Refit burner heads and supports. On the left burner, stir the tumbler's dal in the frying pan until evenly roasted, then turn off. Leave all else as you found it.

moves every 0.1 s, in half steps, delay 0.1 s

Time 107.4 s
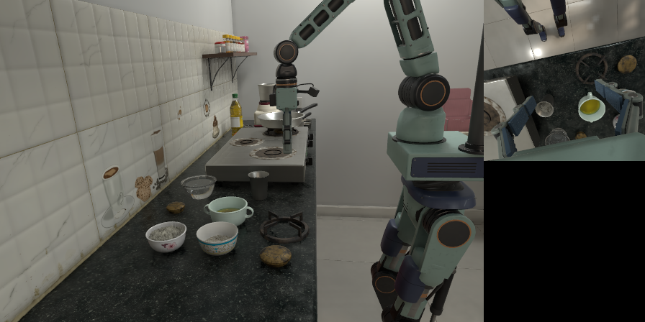C517 R532563505499600500489500401126e605443507

R471518400500470500500
R473518399500468500500
R474516401500468500500
R474516401498470501500
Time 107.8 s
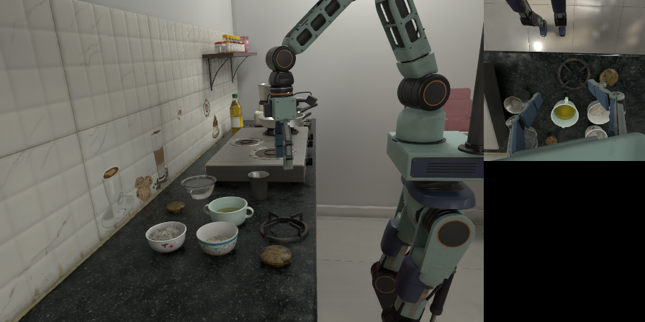C517 R526567483500600501512501401107e597446502

R473518399498470501500
R472518401498470501500
R473522403498470501500
R473530403498470501500
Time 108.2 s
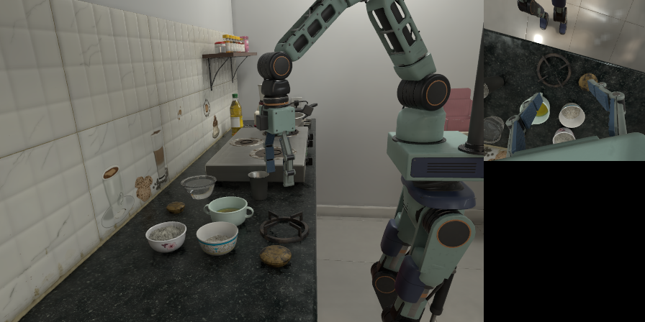C517 R520571461500600500534500406107e588452494

R476546413500474500500
R480562422500478500500
R484578442498482501500
R489588461499488503500
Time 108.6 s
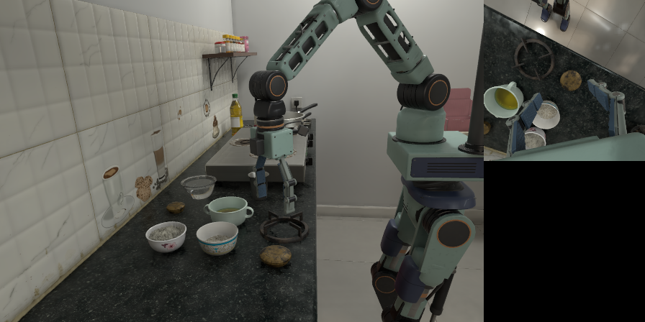C517 R516582443501600501551500414107e577463484

R495584481499494503500
R497566493
R500538500
R500512500498500501500
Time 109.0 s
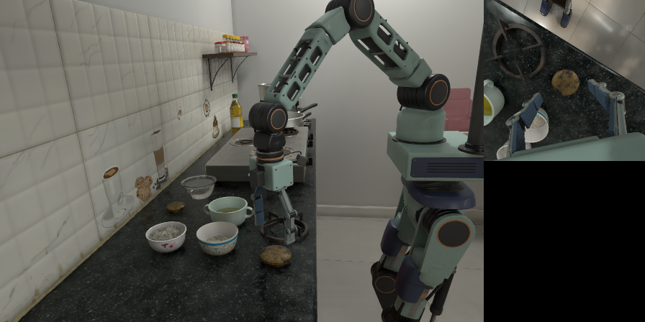C517 R515598439500600501555500416107e570473479

R500500500
hold
R500504500
R502522499
